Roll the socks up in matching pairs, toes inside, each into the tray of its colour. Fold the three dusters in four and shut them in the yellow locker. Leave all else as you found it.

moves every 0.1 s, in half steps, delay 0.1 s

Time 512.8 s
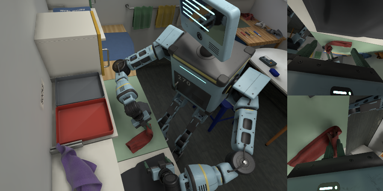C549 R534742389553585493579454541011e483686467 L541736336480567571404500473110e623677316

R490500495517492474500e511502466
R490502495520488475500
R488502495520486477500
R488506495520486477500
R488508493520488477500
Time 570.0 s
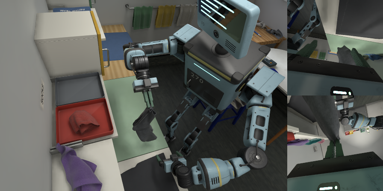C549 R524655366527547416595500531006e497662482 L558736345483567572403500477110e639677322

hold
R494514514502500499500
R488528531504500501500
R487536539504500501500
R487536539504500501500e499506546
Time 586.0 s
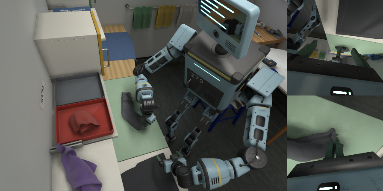C549 R528750401504600496575495434006e517702480 L558736345483567572403500477110e639677322

R495486504484500480500
R493488506481500477500
R494492508478500475500
R488494510478500475500
R485492513477500473500
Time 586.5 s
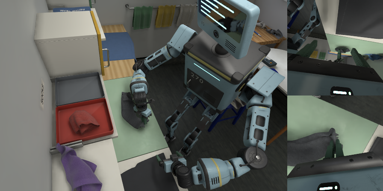C549 R527746402524595479571468437006e516702491 L558736345483567572403500477110e639677322

R485492513476500474500
R486494515476500474500
R484498515477500473500
R483500513478500475500
R484504511478500475500
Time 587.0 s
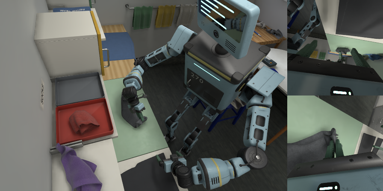C549 R522744406546579460559439447006e518703503 L558736345483567572403500477110e639677322

R485510513478500475500
R484514515478500475500
R485514513479500477500
R492508507485500486500
R497504503
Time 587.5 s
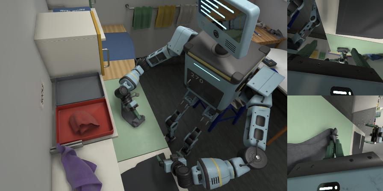C549 R518747410562557446542418462006e522706507 L558736345483567572403500477110e639677322

hold
hold
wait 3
R497502503502500501500
R495502504506500505505
R497502503
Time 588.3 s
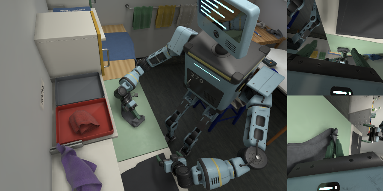C549 R518747410563555445541416464006e522706507 L558736345483567572403500477110e639677322

R499500502500500500505
R501500502
R500498500500500500507
hold
R498496501501500502503
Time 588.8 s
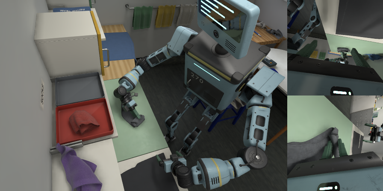C549 R517747411562556446542417462020e522706507 L558736345483567572403500477110e639677322

R492494509502504506500
R484490515503506512503
R478488519504506513500
R478488519506508515503
R489490512510508520500
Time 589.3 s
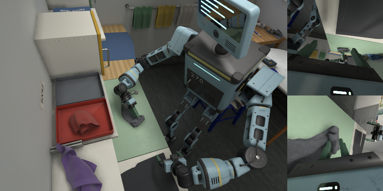C549 R514745414556562445547422459026e521704511 L558736345483567572403500477110e639677322

R501490504514506527504
R510488497517504528500
R513488496517504528503
R515488495517504530500
R517490495517506530504
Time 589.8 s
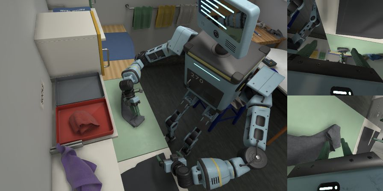C549 R514742415535580451561441447036e518699515 L558736345483567572403500477110e639677322

R517492493517506530500
R519496492517504530500
R516500491519502530500
R512502492523502527503e489504449
R512500490524500526500e489502441
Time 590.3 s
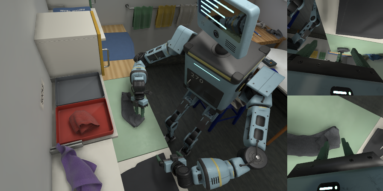C549 R518740413507594465572471437040e516699509 L558736345483567572403500477110e639677322

R514500490524500526500
R514500490524500526500
R514500490522500525500
R508500491515500516500
hold
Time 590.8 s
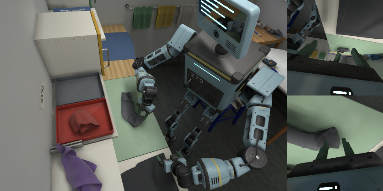C549 R522740410483598487575504433043e515701492 L558736345483567572403500477110e639677322

hold
hold
R488506493509502508504
R477514486520506517507
R477518486525506520500
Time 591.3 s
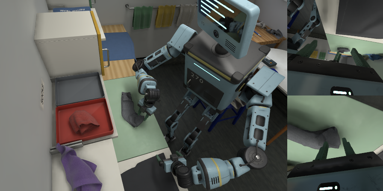C549 R521741409478597492574511433047e515701488 L558736345483567572403500477110e639677322

R481518493522506518500
R487522500514504511500
R493528504
R497528505
R497522505500500500491
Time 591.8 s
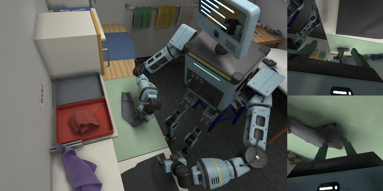C549 R517747407466594509568531434050e517702478 L558736345483567572403500477110e639677322

R498514501
R502508499500500500490
R503504497500500500490
R503502497500500500490
R503502497500500500490
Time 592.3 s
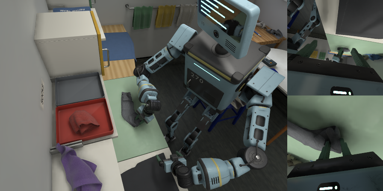C549 R517750408466594509568531434032e518703479 L558736345483567572403500477110e639677322

R503502497500500500490
R501502498500500500490
R501500498
hold
hold
